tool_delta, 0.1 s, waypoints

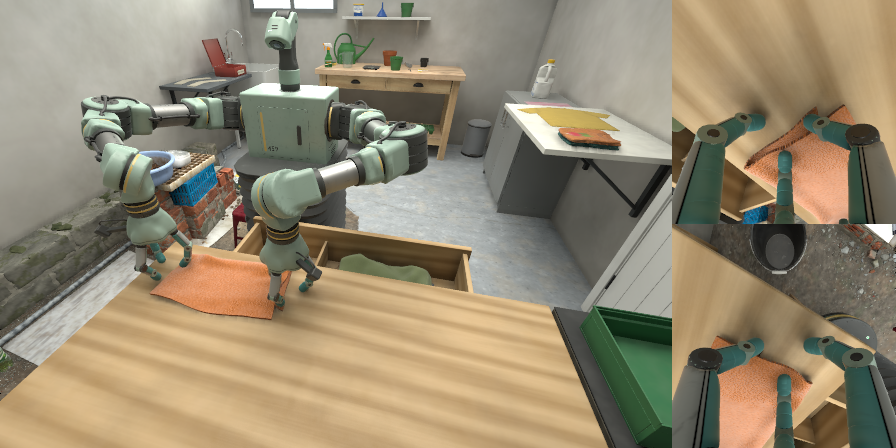R -394 489 539, 0 100 0, 24 0 97, 51, tips 0 -34 146, 30 17 147, -28 17 147. L -102 490 466, -4 100 5, -28 3 -96, 50, tips 0 34 146, 28 -16 147, -30 -15 146. Base. Camera 1358, 0 57 82, 100 -1 0

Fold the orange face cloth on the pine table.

R501500502500500500503t500500500i500500500m497502501 L502500502500501504512t500508501i503499500m494493501 B500499500
